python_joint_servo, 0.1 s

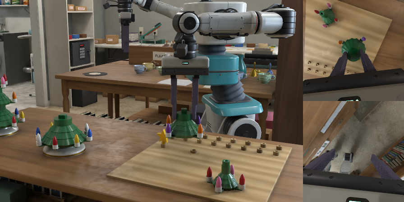R joints 114 44 -93 109 -69 97 -114, 404 -177 1031, 0 0 -100, 0 -100 0, 128. L joints 77 104 -76 97 -87 90 -107, 294 600 913, 0 0 -100, 98 -18 0, 43. Torso joints 327. Base. Camera 536 1653 1203, -14 -96 -23, -99 14 0
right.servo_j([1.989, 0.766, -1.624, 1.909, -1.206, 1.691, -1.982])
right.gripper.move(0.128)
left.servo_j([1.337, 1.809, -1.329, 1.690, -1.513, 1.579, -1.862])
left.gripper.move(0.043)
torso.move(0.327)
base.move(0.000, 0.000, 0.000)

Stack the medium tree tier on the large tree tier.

right.servo_j([1.990, 0.769, -1.624, 1.912, -1.206, 1.692, -1.982])
left.servo_j([1.338, 1.811, -1.327, 1.694, -1.514, 1.580, -1.859])
left.gripper.move(0.035)
base.move(0.013, -0.001, -0.111)
